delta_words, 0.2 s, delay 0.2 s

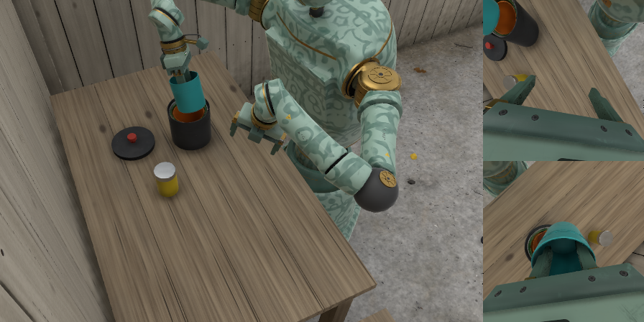R -154 874 1007, 20 94 -28, -9 -26 -96, 44. L 30 879 819, -17 94 29, 91 26 -33, 104. Base. Camera 1090, 0 76 65, 100 0 0

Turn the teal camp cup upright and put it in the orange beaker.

R left 7 down 15 away 23 tipaway 13 ccw 1 tipleft 10 open 3 L right 23 down 14 tipnear 14 cw 1 tipright 8 B500500500
